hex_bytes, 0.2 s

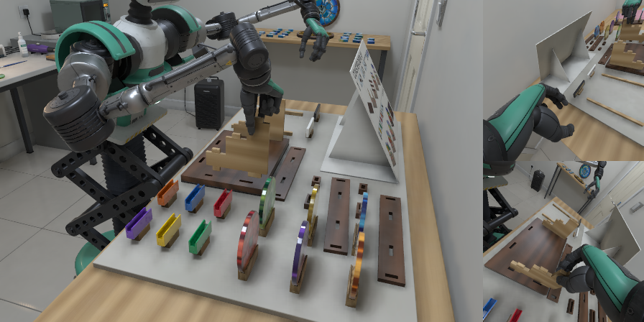R 27 328 794, -4 100 2, 34 0 94, 3, tips 15 39 125, 24 56 126, 6 57 125, -10 42 56, -22 42 51. L 243 313 1436, -31 92 -23, -60 0 80, 40, tips 15 -19 125, 23 -74 125, 6 -74 125, -10 -40 66, -22 -39 59. Base. Camera 501, 0 46 89, 100 -1 0

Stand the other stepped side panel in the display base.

8B680284E800800800FE780080080080080080080080080080080080080080080080080080080080080094C800800800800800800800800800800800800800800800800800800
